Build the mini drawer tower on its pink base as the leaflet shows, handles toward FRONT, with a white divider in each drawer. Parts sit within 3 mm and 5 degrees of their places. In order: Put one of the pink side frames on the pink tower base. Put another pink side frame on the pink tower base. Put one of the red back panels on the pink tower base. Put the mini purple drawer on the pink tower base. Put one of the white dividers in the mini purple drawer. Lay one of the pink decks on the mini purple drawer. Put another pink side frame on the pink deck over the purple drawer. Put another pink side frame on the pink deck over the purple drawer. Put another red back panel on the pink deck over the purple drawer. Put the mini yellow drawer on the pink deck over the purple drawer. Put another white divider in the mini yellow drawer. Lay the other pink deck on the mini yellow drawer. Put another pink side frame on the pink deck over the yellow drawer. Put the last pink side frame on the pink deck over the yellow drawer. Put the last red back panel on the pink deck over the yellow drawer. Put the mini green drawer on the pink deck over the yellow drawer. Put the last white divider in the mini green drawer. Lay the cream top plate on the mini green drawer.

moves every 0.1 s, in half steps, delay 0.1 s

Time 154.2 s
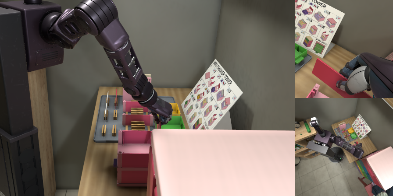C524 R517635494500596529600499505000t513531604i519544605m506542605r491535548l482535544e466539454

R478526490496492486500
R498520501
hold
hold
hold
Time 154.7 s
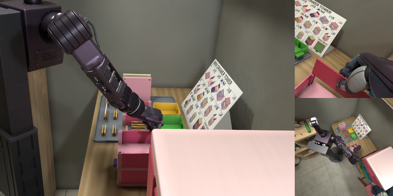C524 R512639490510596527598486512000t512532604i519544605m506543606r491535548l482535544e454548447

hold
hold
hold
R500500504
R500500504
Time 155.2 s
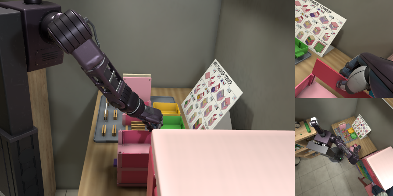C524 R512639490510596527598486512000t512532604i519544605m506543606r491535548l482535544e454548447

hold
hold
R505502502498502501500
R510506502
R510506502498500501500
R504506505
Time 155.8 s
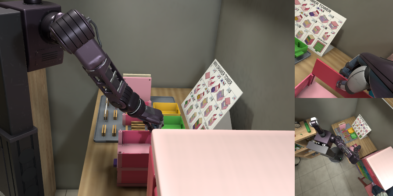C524 R513640490510596526598487512000t512532604i519544605m506543606r491535548l482535544e456548448

R500506504
R499508503
R499512503e512506502
R499514503e514510503
Re506504500
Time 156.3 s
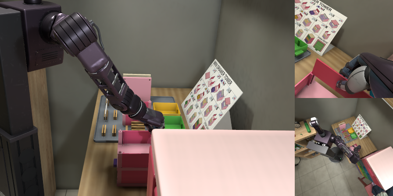C524 R513642490510596526598487512000t512532604i519544605m506543606r491535548l482535544e458550448

Ri500498499
hold
hold
R502500504
R502504504499500503500
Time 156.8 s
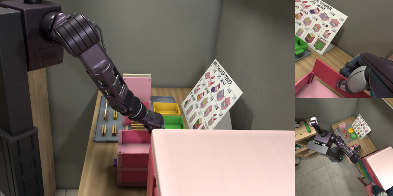C524 R513643490510596526598487512000t512532604i520545605m506543606r491535548l482535544e459550448

R501510502500500504500
R501518502500500504500
R501530502
R502536504
R501536502
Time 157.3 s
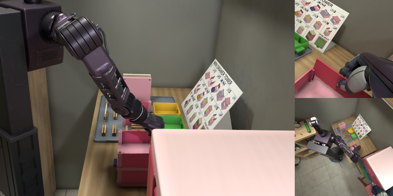C524 R513647490507596526599490512000t512532604i520545605m506543606r491535548l482535544e461553448

R501530502
R499522503
R499514503
hold
hold
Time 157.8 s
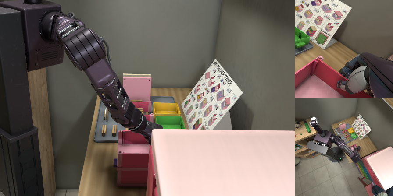C524 R513654490507596526599489512000t512532604i520545605m506543606r491535548l482535544e463559448

hold
R500500504t500504499i500499500m499498499
Rt501500500i500499500m500499500
R501492502t500498500i500502500m500502500
R501478502t500496500i500504500m500504500
R499456503t500490499i500512500m500515499r500500502l500500501
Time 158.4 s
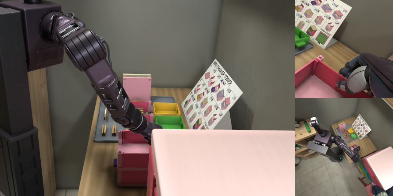C524 R514654490507596525599489512002t513530605i520545605m506544606r491535548l482535544e463559448

R499444503t500488499i500513500m500516499r500500503l500499503
R499458503t500492500m500512500
R500482504r500500503l501498504
Rm500501500
hold
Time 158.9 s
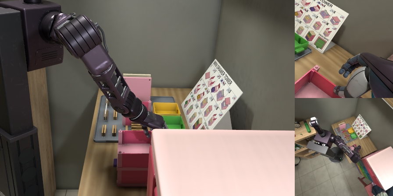C524 R513645490507596525599490512027t512519604i520559605m506560605r491535552l482534547e460551448

Rr500500502l500500502
R499500503e492508497
Re474522489
Rr500499501e461530484
Re459536485
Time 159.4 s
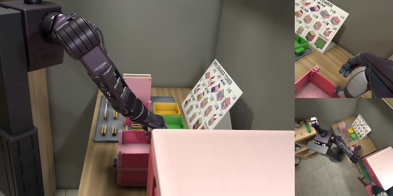C524 R514645490507596525599490512028t513519604i520559605m506560605r491535554l482533550e458553447

Re462536488
Re463536489
Re466534492
Re469530493
Re472530495
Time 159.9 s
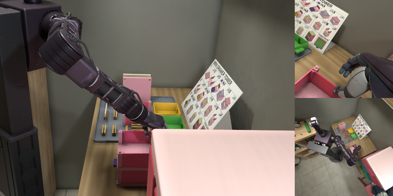C524 R513645490507596526599489512028t513519604i520559605m506560605r491534555l482533550e448561444

Re468534496
Re464542498
R501498502e466548501
Re462550503
Re460560508
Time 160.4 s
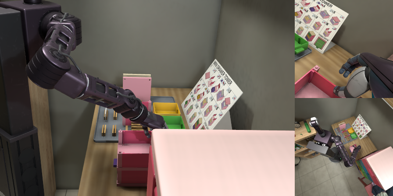C524 R514645490507596526599489512028t512519604i520559605m506560605r491534555l482533550e439571443

hold
R499500503e489522505
Re496508502
hold
hold
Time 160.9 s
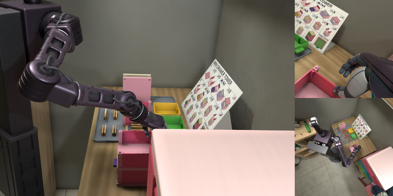C524 R513645490507596526599490512028t512519604i520559605m506560605r491534555l482533550e433580445

R506492524494492507500e541470494
R512488549489482515500e586442492
R522492579484468524500e638436507
R529498605479456533500e670438528
R529500622476450532500e679458555
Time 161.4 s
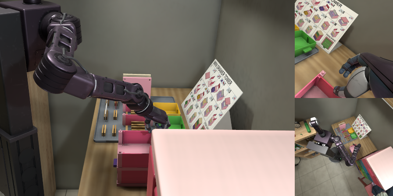C524 R515643498495598519597500524028t512519604i520559605m506560605r491534555l482533550e449572444

R529500631479446528500e665480574
R527500636483442520500e645500587
R528498640488442514500
R527498643495440509500
R528498638503440503500
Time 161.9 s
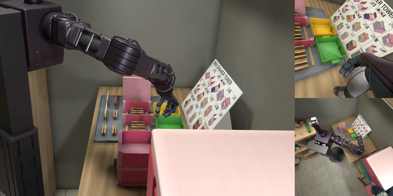C524 R522644530471595493572527564028t512519604i520559605m506560605r491534555l482533550e489567464

R527498636513440499500
R525498633520444496500
R523498627528444490500
R522502621534446488500
R521514608538450488500
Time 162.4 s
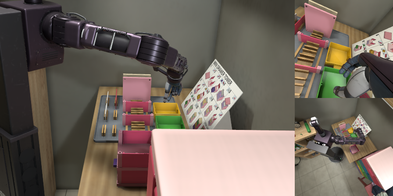C524 R529644564476597490530517594028t512519604i520559605m506560605r491534555l482533550e508571491

R521534597539456490500
R516574569531468491500
R508606540519482494500e493584566
R502604514509494496500
R500576500
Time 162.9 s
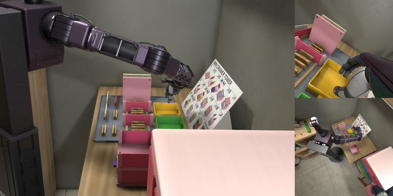C524 R533657586482598510497489599028t512519604i520559605m506560605r491534555l482533550e510586511

R498540496
R498514496
hold
hold
hold
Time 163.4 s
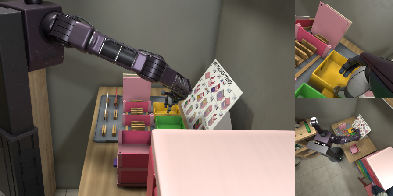C524 R534667587483598512497488599028t512519604i520559605m506560605r491534555l482533550e508593515

hold
hold
R497496499
hold
hold
R496500500
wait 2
R497512499501498502500
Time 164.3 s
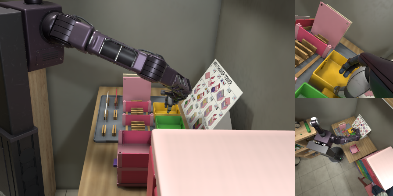C524 R534667586484598512497488599028t512519604i520559605m506560605r491534555l482533550e508593515

R497526499501496502500
R498528501
R496520506500498500500
R497510529
R496502552
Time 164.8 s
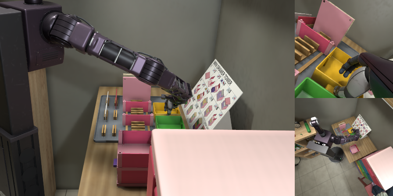C524 R534672587482598512495487599028t512519604i520559605m506560605r491534555l482533550e507597518

R496500543
R497500514t500502500
R499500481
R499500466
R499506472
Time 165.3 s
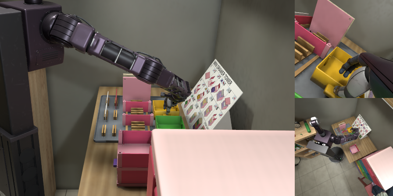C524 R533673592482598511495488599027t513520604i520559605m506560605r491534555l482533550e506599523

R497514488
R498514501t500499500
R497512503
hold
R497502499
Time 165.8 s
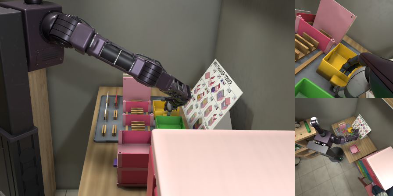C524 R534676589482598511495487599027t513520605i520559605m506560605r491534555l482533550e505600522

hold
hold
hold
Rt500505500i500495500m500495500
hold
Rt500505500m500495500
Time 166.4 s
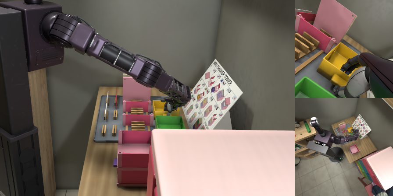C524 R533676589482598511495487599024t513521605i520557605m506558605r491534555l482533550e505601522

Rt500499500i500495500m500495500
Ri500495500m500495500
Rt500502500i500499500m500499500
Rt501509498i499499499m500499499
Rt501514497i499498499m499498499r500500498l500500498
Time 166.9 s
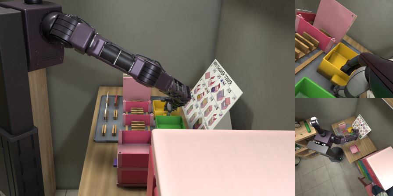C524 R533676589482598512495487599019t513521605i520553606m506553606r491534555l482533550e505601522

Rt501516495i499495498m499495497l501500498
Rt501514496i499494498r500500498
R496492502i499493498m500493497r500500498l501501498
R496480502r500500498
R498454501r500500498l500500498
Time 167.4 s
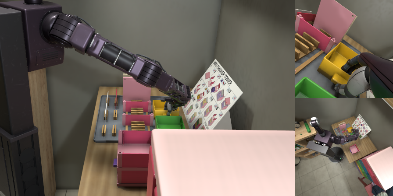C524 R533675589482598511495487599017t513525604i520554605m505554605r491534553l482533548e505601522

R497426499
R498406486500506500500r500500498l500500498
R496400460500514500500
R494414429500528500500
R489436396501540502500r500501498l500501498
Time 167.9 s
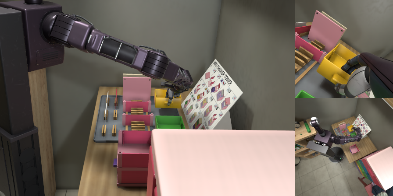C524 R534656584484598512501488599017t513525604i520554605m506554605r492534550l482533545e509588509

R488454377501548502500
R487458371501550502500
R489464390503546501500
R489472418501534502500r500501499l500501499
R493484451501520502500
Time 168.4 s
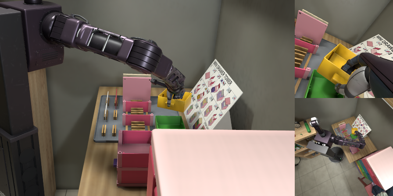C524 R532645555490598518540487591017t513525604i520554605m506554605r492535548l482534543e501572478

R496492480500510500500
hold
hold
hold
hold
hold
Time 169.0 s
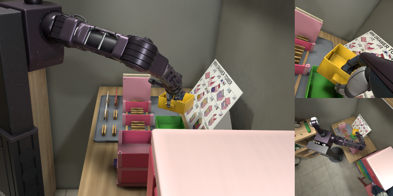C524 R532643550491598519546487588017t513525604i520554605m506554605r492536547l481535543e497568473

R497500503
R496500506t500512497
hold
R497498503
hold
hold
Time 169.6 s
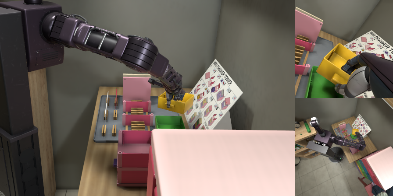C524 R532644550491598519546487588017t512524604i520554605m506554605r492536547l481535543e497569473

B499501500
B495505504
B488513510
B479523517
B471532523
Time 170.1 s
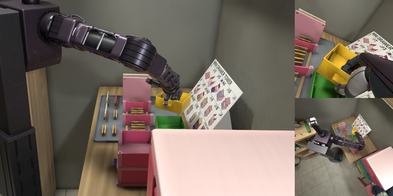C524 R527644553490598519545488589017t512524604i520554605m506554605r492536547l481535543e495569474

B465539528
B461543531
B457546533
B457546534
B460543532
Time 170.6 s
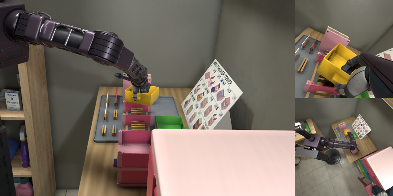C524 R493644566488598517534488593017t512524604i520554605m506554605r492536547l481535543e472569484

B463539529
B469533524
B476526519
B485517512
B493508506
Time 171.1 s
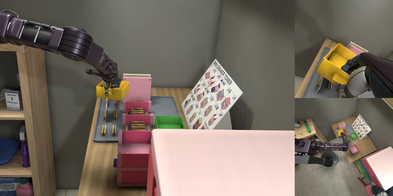C524 R464643574487598516525487596017t512524604i520554605m506554605r492536547l481535543e450569491

hold
hold
hold
hold
hold
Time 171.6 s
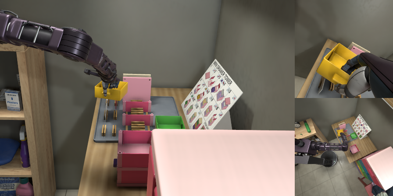C524 R463644574487598516525487596017t512524604i520554605m506554605r492536547l481535543e447569491

hold
hold
R498472496499502498500
R499450483495508498500
R501454452486520493500
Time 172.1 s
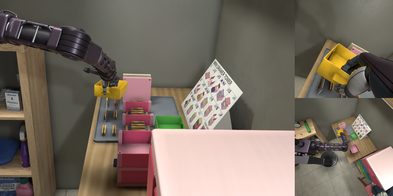C524 R463640574487598516526488596017t512524604i520554605m506554605r492536547l481535543e447568490

R506476422479534487500
R512488400477544486500
R516494389477550486500
R519496384482552488500e448480437
R519496379487554490500t502512497m499492497e441486436
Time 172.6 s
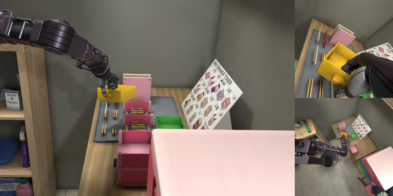C524 R467636550500600500556500583017t512524604i520554605m506554605r492536547l481535543e438559476

R518496377492552492500e434490436
R517498376498552494500
R518498377507552495500
R518498373512554493500
R517496376520552491500
